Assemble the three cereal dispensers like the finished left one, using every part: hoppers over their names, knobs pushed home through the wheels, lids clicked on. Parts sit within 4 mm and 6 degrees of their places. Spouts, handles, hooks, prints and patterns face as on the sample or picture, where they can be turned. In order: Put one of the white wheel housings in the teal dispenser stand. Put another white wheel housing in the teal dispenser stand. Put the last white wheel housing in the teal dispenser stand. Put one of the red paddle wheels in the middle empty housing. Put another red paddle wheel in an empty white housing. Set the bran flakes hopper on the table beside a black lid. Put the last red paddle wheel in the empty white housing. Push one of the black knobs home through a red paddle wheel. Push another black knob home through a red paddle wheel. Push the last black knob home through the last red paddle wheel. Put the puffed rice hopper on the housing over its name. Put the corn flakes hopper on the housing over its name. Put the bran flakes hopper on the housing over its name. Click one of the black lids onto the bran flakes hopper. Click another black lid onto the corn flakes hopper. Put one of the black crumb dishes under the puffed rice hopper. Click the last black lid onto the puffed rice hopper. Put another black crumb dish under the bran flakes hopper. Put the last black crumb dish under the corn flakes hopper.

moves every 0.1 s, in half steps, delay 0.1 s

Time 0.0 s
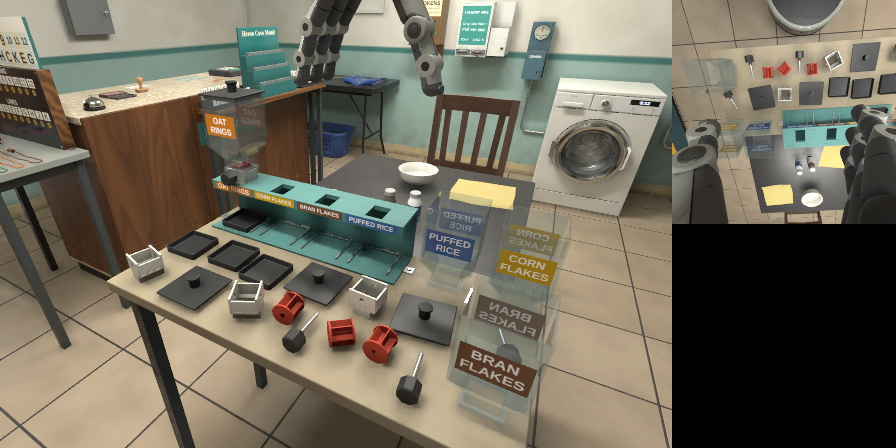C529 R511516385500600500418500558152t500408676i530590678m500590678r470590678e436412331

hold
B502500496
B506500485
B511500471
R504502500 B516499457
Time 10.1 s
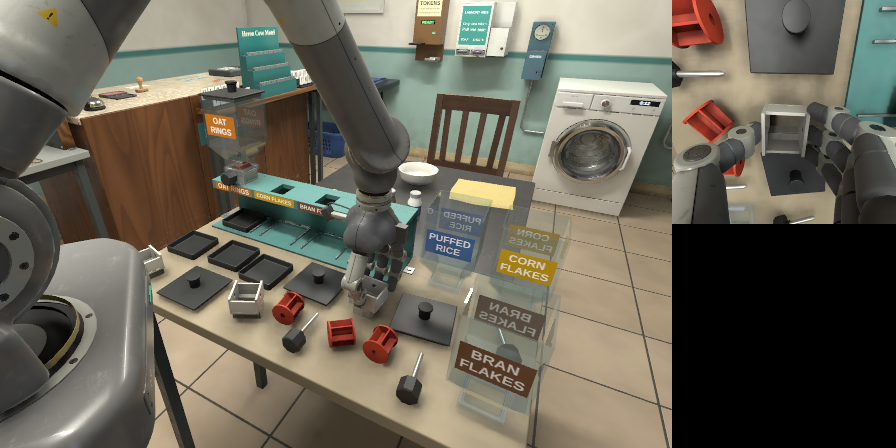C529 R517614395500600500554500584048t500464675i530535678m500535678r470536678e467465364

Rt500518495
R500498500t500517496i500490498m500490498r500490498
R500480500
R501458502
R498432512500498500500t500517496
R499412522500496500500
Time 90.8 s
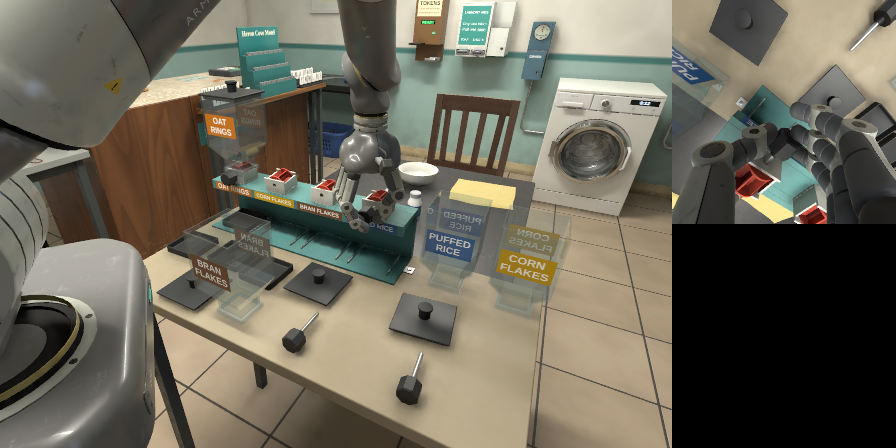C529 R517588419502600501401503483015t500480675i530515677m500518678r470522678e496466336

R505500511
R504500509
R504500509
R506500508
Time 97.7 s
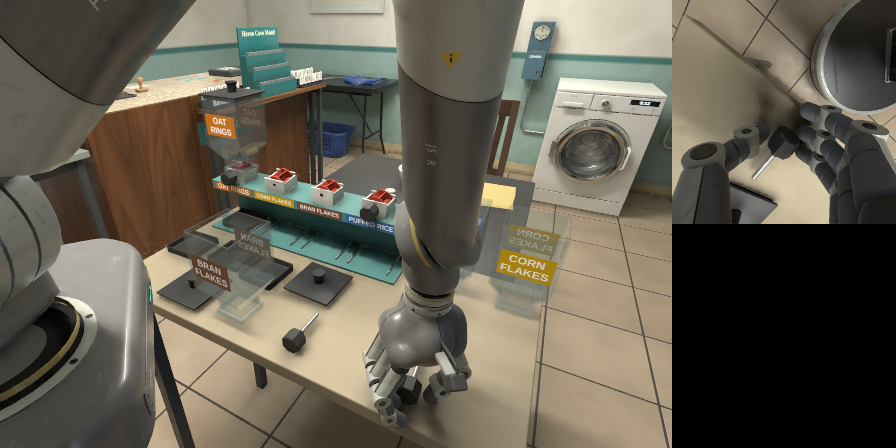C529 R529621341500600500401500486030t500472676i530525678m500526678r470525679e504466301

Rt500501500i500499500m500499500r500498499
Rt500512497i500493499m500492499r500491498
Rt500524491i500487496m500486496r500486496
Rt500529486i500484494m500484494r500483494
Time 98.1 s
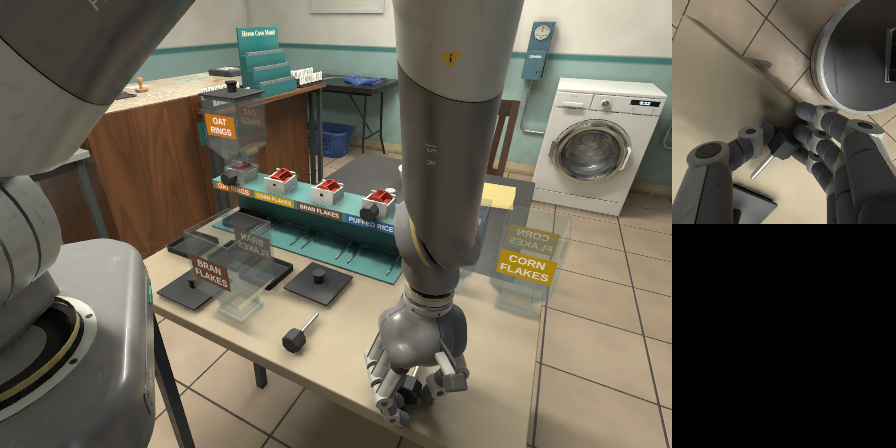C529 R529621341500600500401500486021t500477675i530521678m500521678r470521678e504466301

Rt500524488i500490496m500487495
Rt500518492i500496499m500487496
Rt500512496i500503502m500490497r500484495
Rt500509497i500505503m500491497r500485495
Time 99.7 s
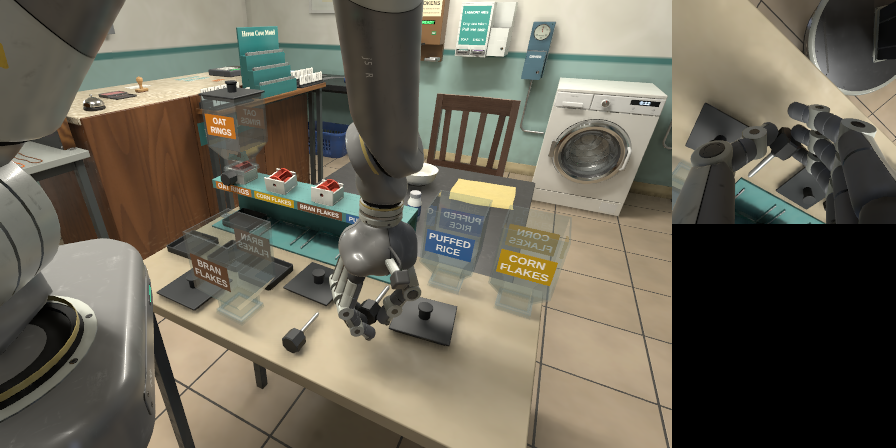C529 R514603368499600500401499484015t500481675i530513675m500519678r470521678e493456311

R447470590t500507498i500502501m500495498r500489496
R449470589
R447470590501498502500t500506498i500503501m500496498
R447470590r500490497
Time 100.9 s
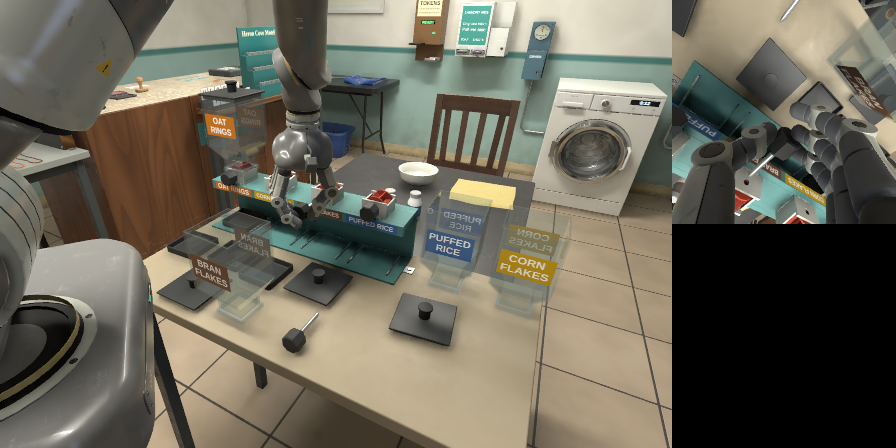C529 R483587423496600503402496481016t500480675i530515676m500519678r470521678e488461340

hold
hold
R500500500499500498500
R499498503498500494500t500508497m500496498
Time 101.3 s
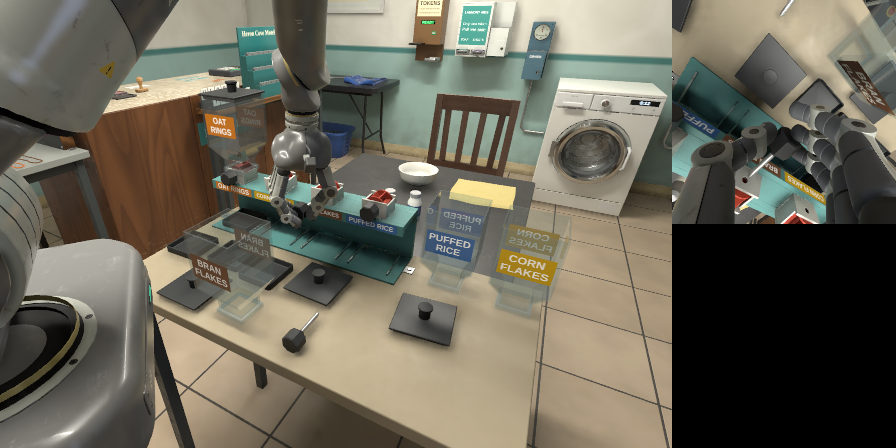C529 R483588424496600503402496481016t500480675i530514676m500519678r470521678e488462341

R500496504497502493500
R499496503494502492500
R502500504495500493500
R503500507498500496500
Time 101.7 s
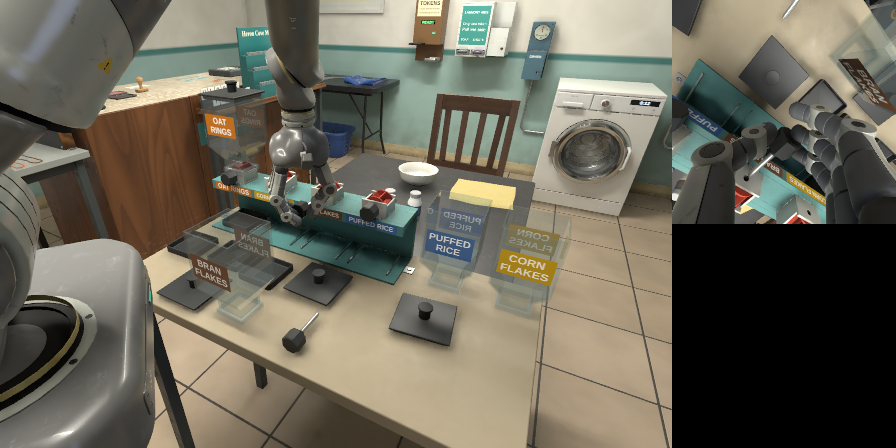C529 R483587424501600500402501482016t500480675i530514676m500519677r470521678e485461343

R503500507t500509497
R506500508
R506500508
R506500508
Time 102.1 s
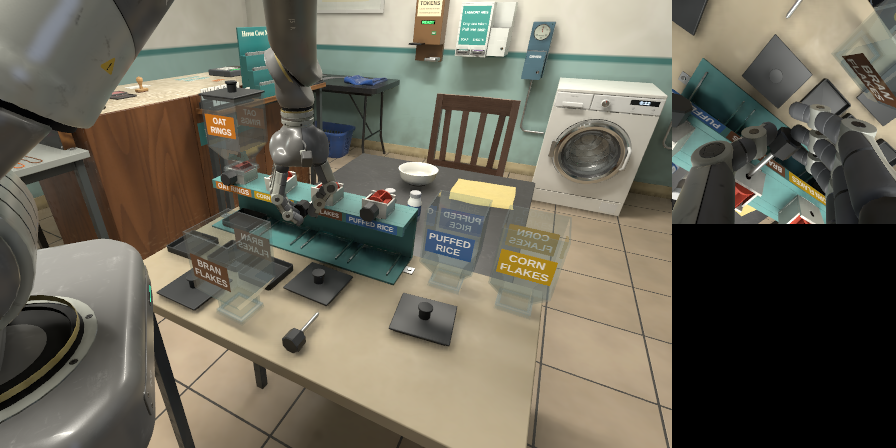C529 R484587426502600500402502482016t500480675i530514676m500519677r470521678e485462345

R504498509
R504498509
R507500510
R507500510
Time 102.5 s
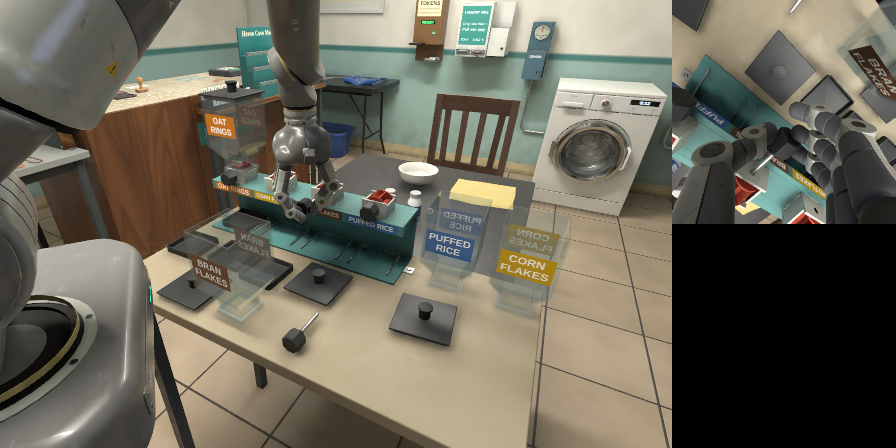C529 R485587428502600500402502482016t500480675i530514676m500519677r470521678e485463346

R504500509
R504500509
R504500509
R506500508
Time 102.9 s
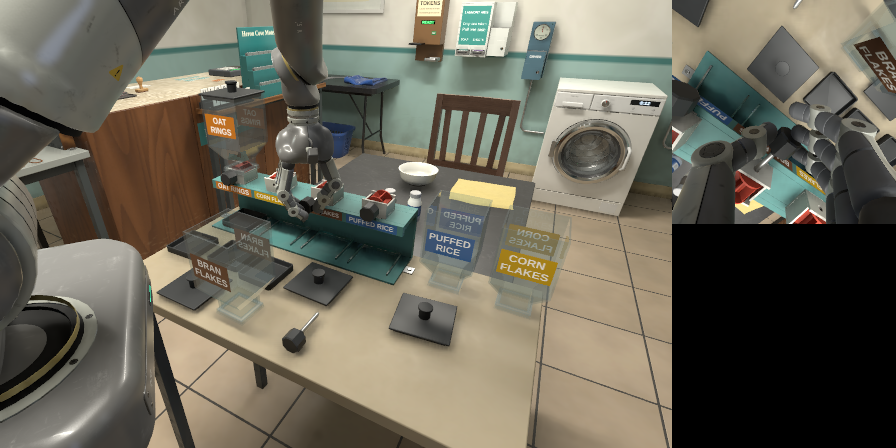C529 R486587430502600500402502482016t500480675i530514676m500519677r470521678e486464348

R507498510
R505498511
R504500509
R504502509
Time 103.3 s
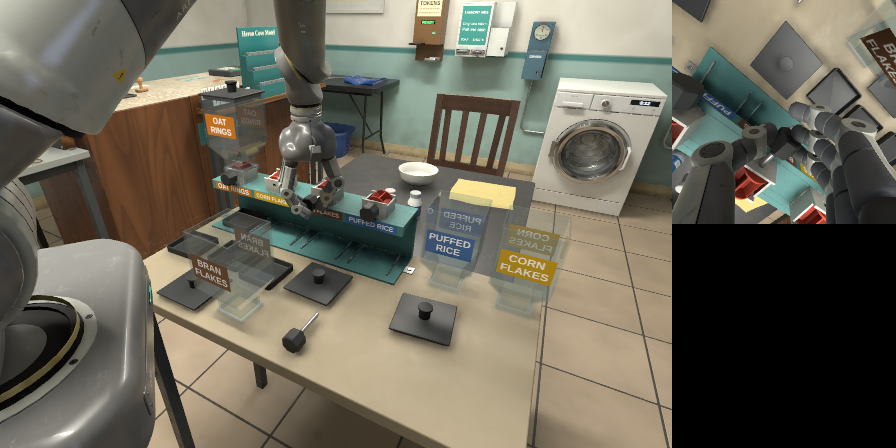C529 R487587432502600500402502482016t500480675i530514676m500519677r470521678e486465349

R506500508
R506498508
R504500509
R505500511
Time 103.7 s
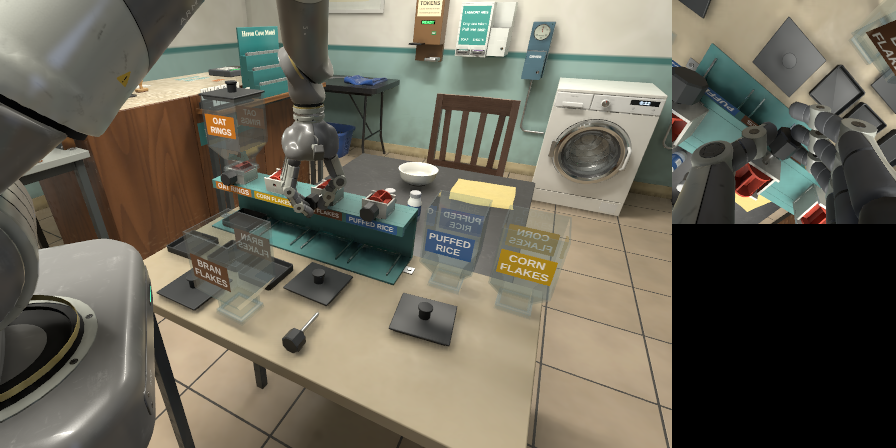C529 R489587434502600500402502482016t500480675i530514676m500519677r470521678e487467350

R507500510
R506500508
R506500508
R506500508
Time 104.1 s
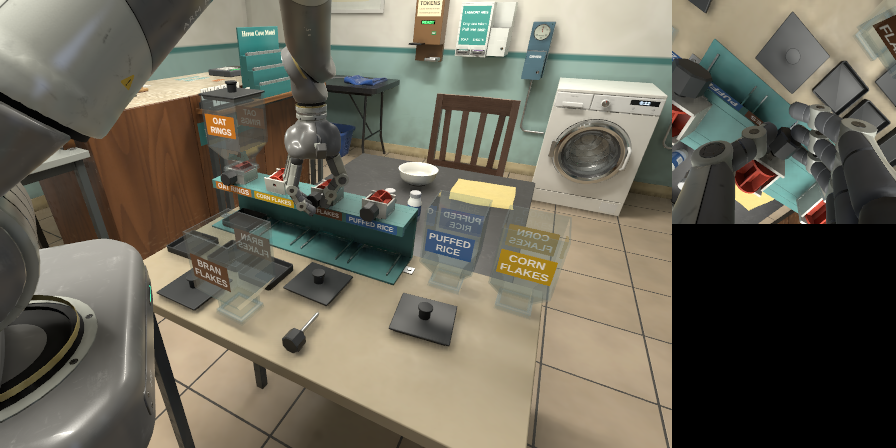C529 R490587436502600500402502482016t500480675i530514676m500519677r470521678e487468351

R504500509
R504498509
R503498507
R502500506
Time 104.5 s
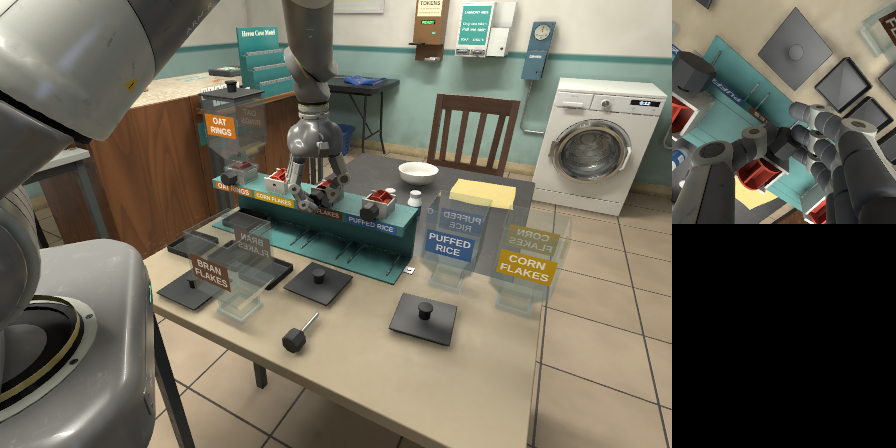C529 R491587438502600499402502482016t500480675i530514676m500519677r470521678e487469353

Rm500495499r500487496
R502500504
hold
R500500500m500494498
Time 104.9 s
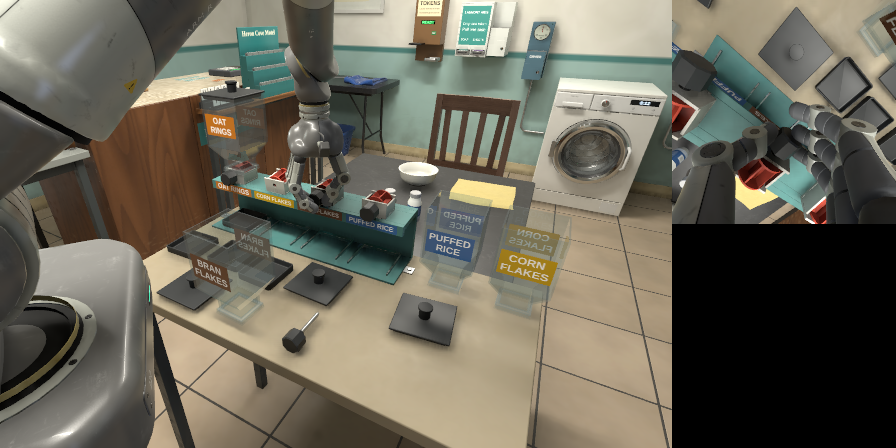C529 R491587438502600499402502482016t500480675i530514676m500520678r470521678e487469353

hold
R501500502
hold
R500500500
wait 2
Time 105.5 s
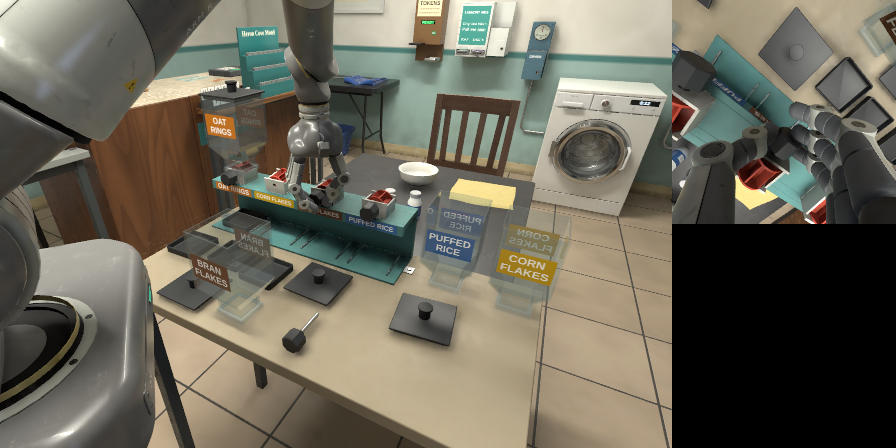C529 R491587438502600500402502482015t500480675i530514676m500519678r470521678e487469353

hold
Rt500506498m500496499r500491497
Rt500502499m500499500r500497499
Rt500499500i500501500m500501500r500501500
Rt500498500i500503500m500502500r500502500
Rt500497500i500504500m500504500r500503500
Rt500495500i500506500m500505500r500504500
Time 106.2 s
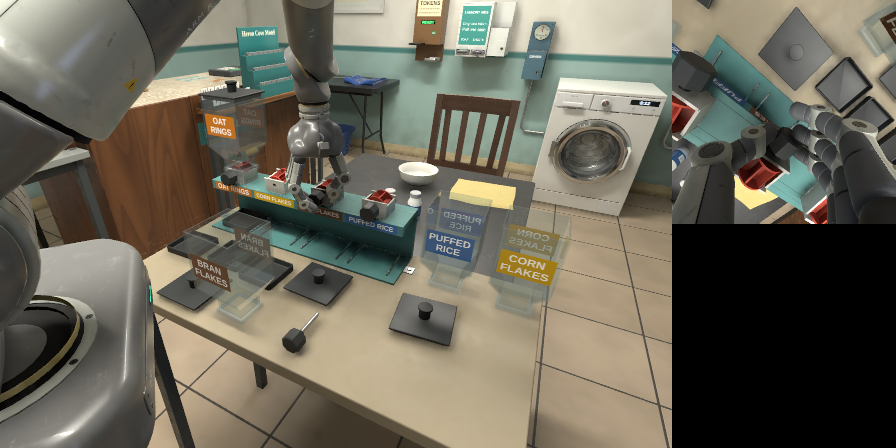C529 R491587438502600500402502482019t500479675i530516676m500521678r470524679e487469353

Rt500492500i500508501m500507500r500505499
Rt500494500i500508501r500503499
Ri500506501m500502500r500501499
Rr500499500
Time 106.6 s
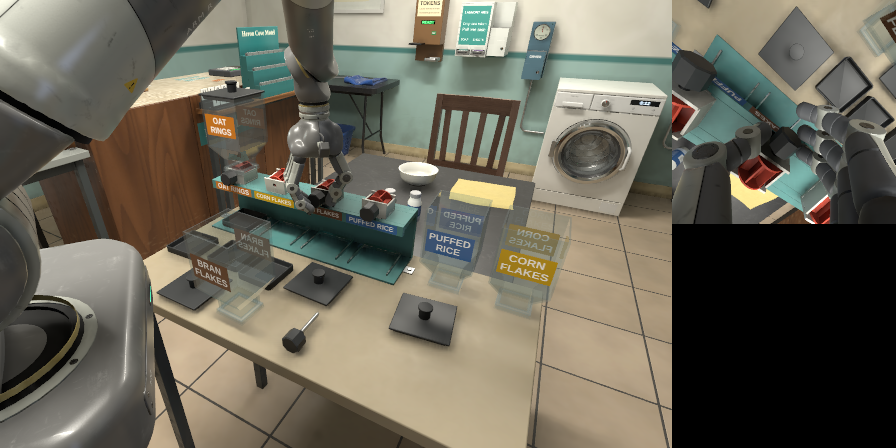C529 R491587438502600500402502482032t500472675i530524677m500528678r470528678e487469353

R498498496t500497500i500504501m500502500r500502500
R492492486m500502500
R486482471r500502500
R479462452500502500500i500502500
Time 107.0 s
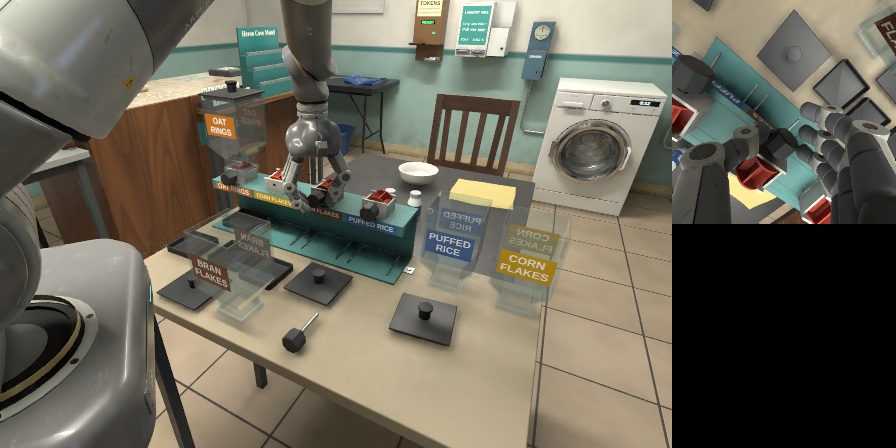C529 R490586436502600500402502482036t500469676i530528678m500529678r470529678e487468352

R479448435500504500500i500501500
R482450418
R490464406499504503500
R494474400
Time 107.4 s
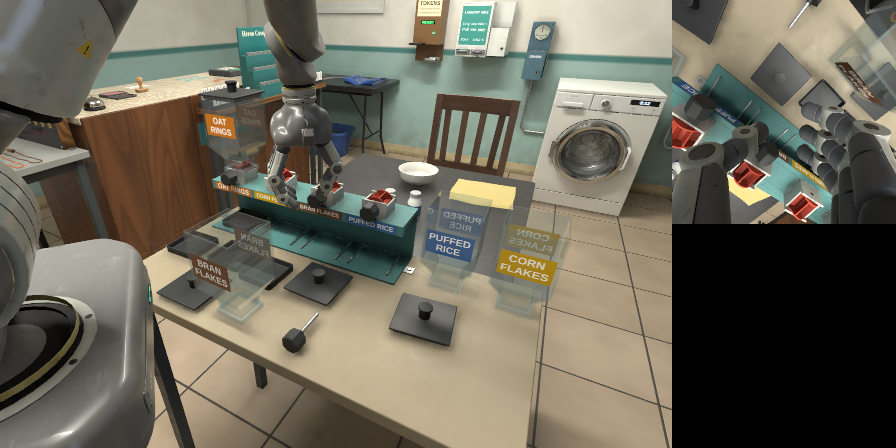C529 R485576421503600500401503484037t500469676i530529678m500529678r470529678e481456339

R496478399498504501500
R496480399498504501500
R497480401499504503500
R499482400
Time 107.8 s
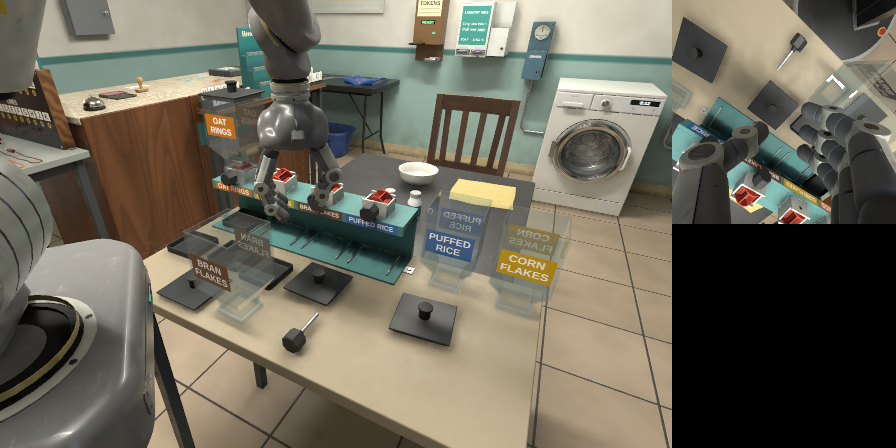C529 R484571399502600500401502487037t500469676i530529678m500529678r470529678e471445322

R497484403499502503500
R496494404498504501500
R497510408498504501500
R499534422499504503500
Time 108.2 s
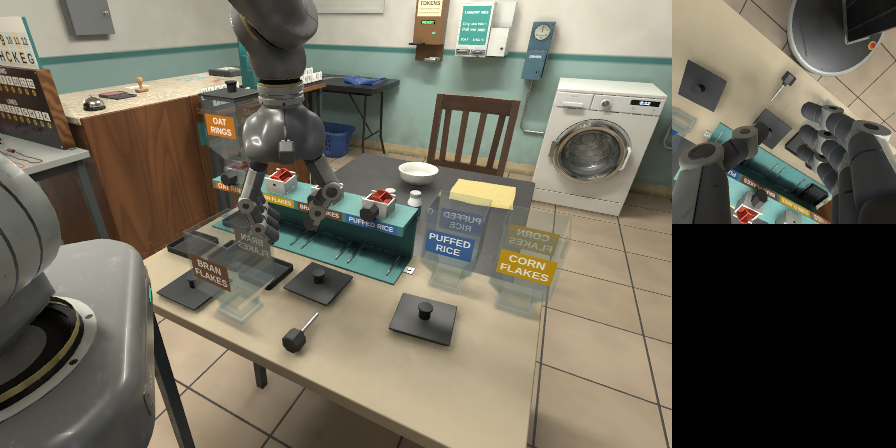C529 R483569377502600501401502490037t500469676i530529678m500529678r470529678e450437310

R500558439499504503500
R501574462
R499582483498502501500
R498584496
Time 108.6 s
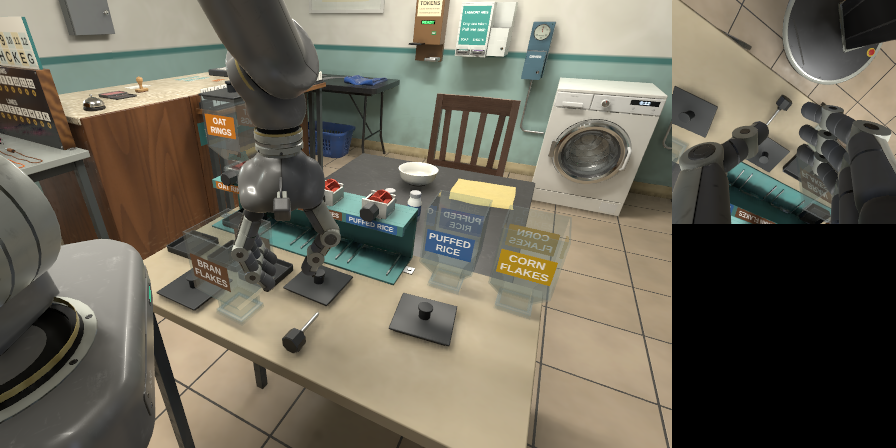C529 R483583366500600500400500492037t500469676i530529678m500529678r470529678e452437309

R501584502499502498500
R501582502
R500578500500502500500
R500564500
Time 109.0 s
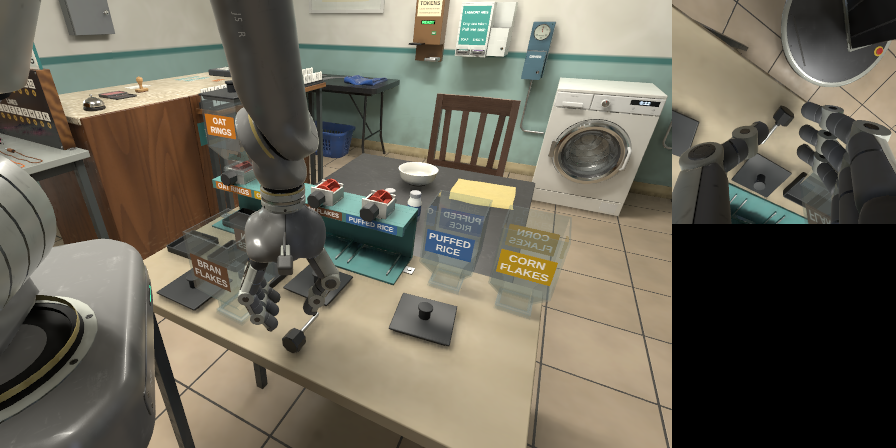C529 R483602366500600500400500493037t500469676i530529678m500529678r470529678e473445317

R500546500
R498522501
hold
hold
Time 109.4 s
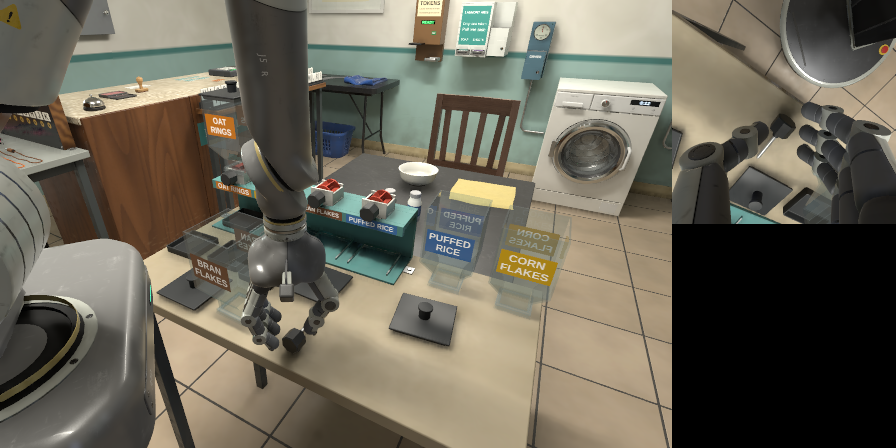C529 R483610366499600500400499494037t500469676i530529678m500529678r470529678e480451326

hold
hold
R502512499
R502526499
R501536502
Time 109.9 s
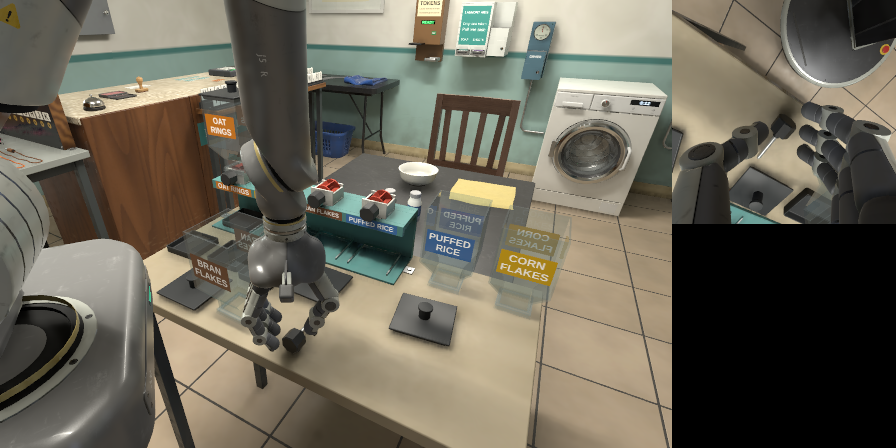C529 R483611366500600500400500494037t500469676i530529678m500529678r470529678e481451327

R501538502
R500534500
R500526500
R500514500
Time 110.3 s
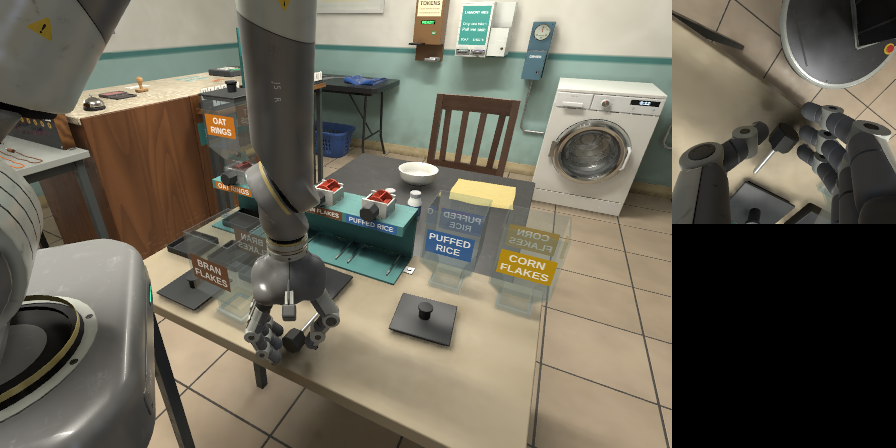C529 R483619366499600500400499494037t500469676i530529678m500529678r470529678e483456336

hold
hold
Rt500503500i500496500m500496500r500496500
R500500500t500511500i500488500m500488500r500488500
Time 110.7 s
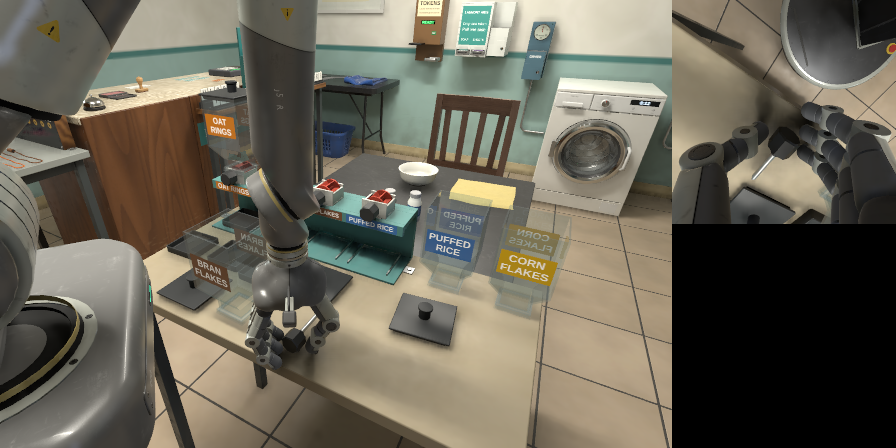C529 R483621366500600500400500494037t500469676i530529678m500529678r470529678e483457338

Rt500511500i500489500
Rt500507498i500497499m500496499r500497499
Rt500499500i500498500m500497500r500499500
Rt500507498i500496499m500495499r500495499
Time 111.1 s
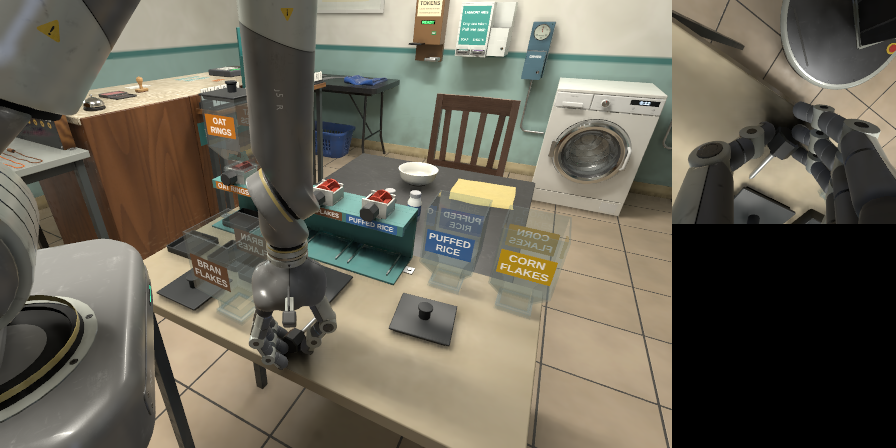C529 R483621366500600500400500494020t500477675i530520678m500521678r470522678e483457338

Rt500515495i500491498m500490497r500489497
Rt500526489i500487495m500486495r500485495
hold
Rt500519492i500494498r500484495
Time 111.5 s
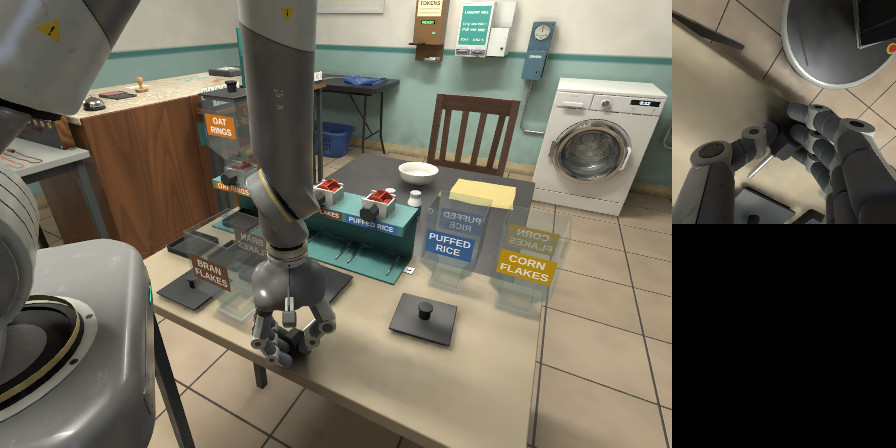C529 R483621366500600500400500494014t500481674i530510675m500518678r470521678e483457338

Rt500515494i500500501m500489496r500486495
Rt500513496i500502502m500490497r500487496
Rt500511496i500503501m500491497r500488496
R500496500t500509496i500503501m500492497r500489496
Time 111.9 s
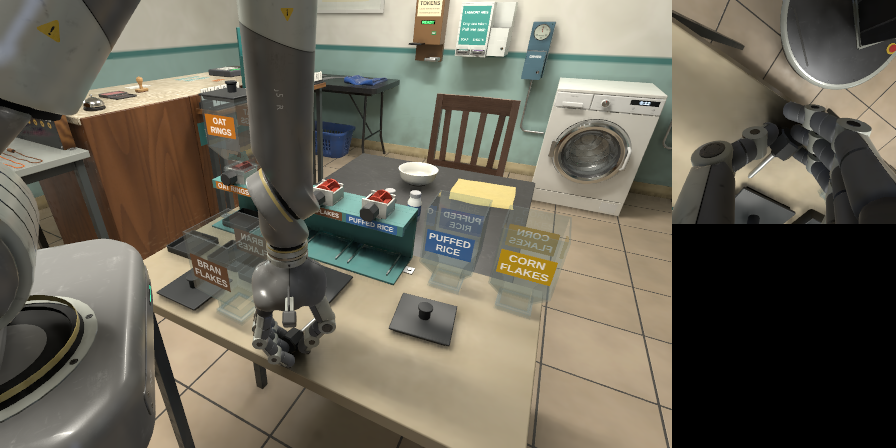C529 R483621366500600500400500494014t500481675i530508675m500518678r470521679e483457338

R500482500t500508497i500503501m500493498r500490497
R500462500t500507498i500503501
R499438498m500494498r500489496e474460439
R500418500500498500500e457450425
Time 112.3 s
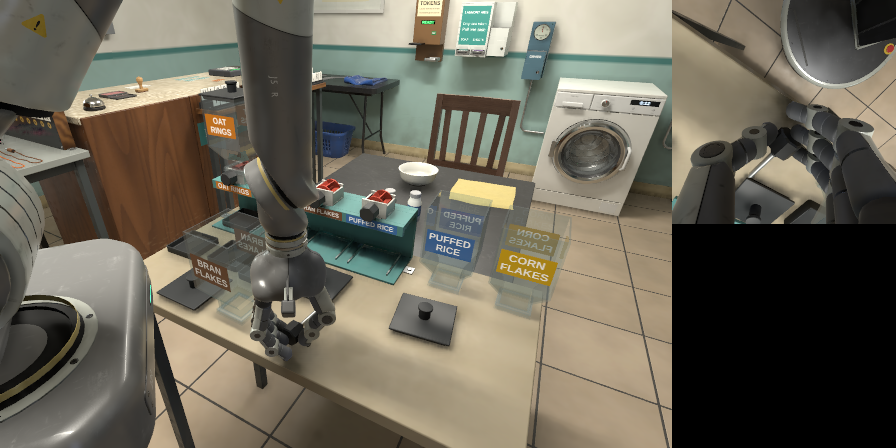C529 R483615366500600500400500494015t500480675i530511676m500518678r470521679e482454333

R500408500t500507497e440448421
R500402500501498502500i500501500m500495498r500491497e426450425
R498398501502496504500e412454433
R500398504r500490497
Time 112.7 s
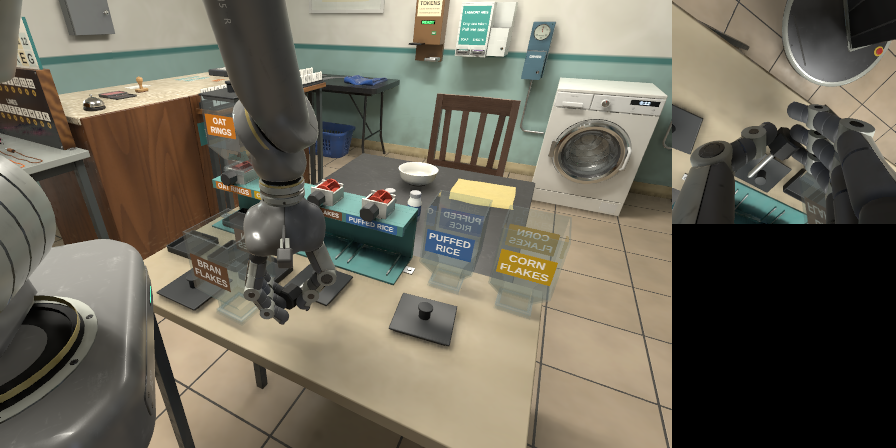C529 R483594366500600500400500492015t500479675i530512676m500518678r470521678e468443317

R493402518501496502500t500509497m500495498
R484410539501496502500t500510496i500499500m500494498r500489496
R475432563502496504500
R468454583
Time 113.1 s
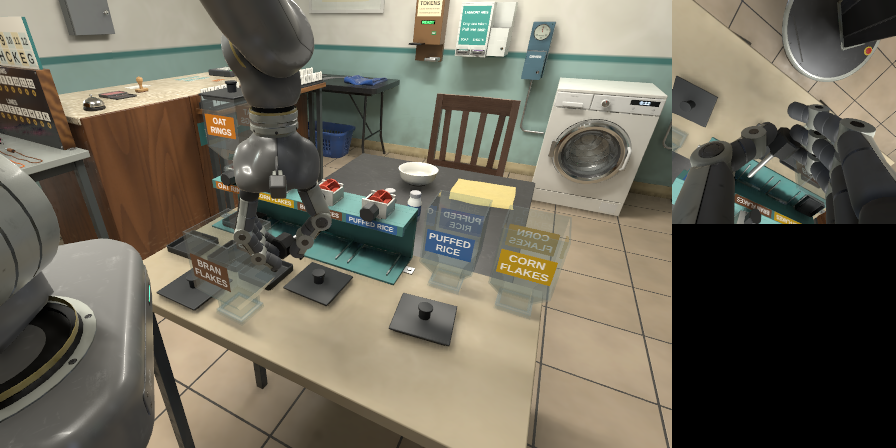C529 R481573372500600501401500489015t500479675i530512676m500518678r470520678e445436310

R466476593499496503500t500510497
R463494596501496502500
R461502597
R461502597503498501500
